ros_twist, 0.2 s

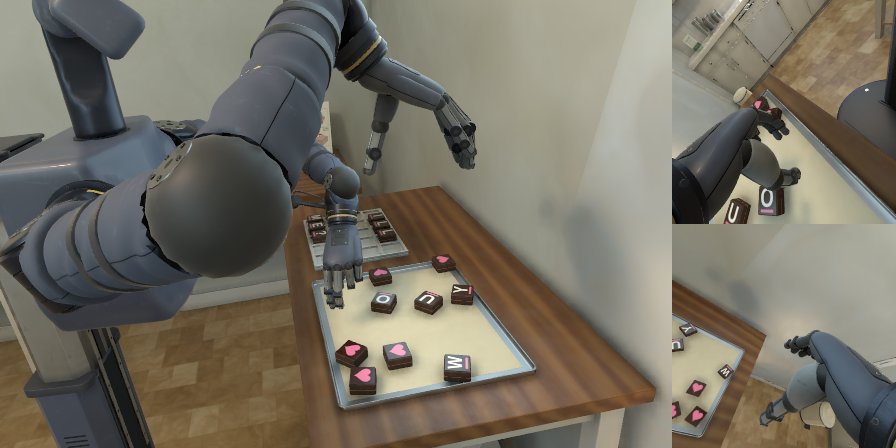R 489 -141 408, 0 0 -100, 100 0 0, 96, tips 15 -12 123, 21 106 124, 4 106 125, -13 107 122, -28 104 102. L 371 110 69, 0 1 -100, 17 99 1, 53, tips 15 -13 124, 23 -80 125, 7 -81 126, -9 -40 66, -21 -39 60. Camera 374 -742 601, 1 91 -41, 99 -5 -10

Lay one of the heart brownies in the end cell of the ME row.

right_twist: {linear: {x: 0.000, y: 0.000, z: 0.000}, angular: {x: 0.00, y: 0.00, z: 0.00}}
right_gripper: {position: 0.096}
right_thumb: {thumb_x: 0.000, thumb_y: 0.000, thumb_z: 0.000}
right_index: {index_x: 0.000, index_y: 0.000, index_z: 0.000}
right_middle: {middle_x: 0.000, middle_y: 0.000, middle_z: 0.000}
right_ring: {ring_x: 0.000, ring_y: 0.000, ring_z: 0.000}
right_little: {little_x: 0.000, little_y: 0.000, little_z: 0.000}
left_twist: {linear: {x: 0.026, y: -0.262, z: -0.016}, angular: {x: -0.02, y: 0.01, z: -1.11}}
left_gripper: {position: 0.053}
left_thumb: {thumb_x: 0.000, thumb_y: 0.000, thumb_z: 0.000}
left_index: {index_x: 0.000, index_y: 0.000, index_z: 0.000}
left_middle: {middle_x: 0.000, middle_y: 0.000, middle_z: 0.000}
left_ring: {ring_x: 0.000, ring_y: 0.000, ring_z: 0.000}
left_little: {little_x: 0.000, little_y: 0.000, little_z: 0.000}
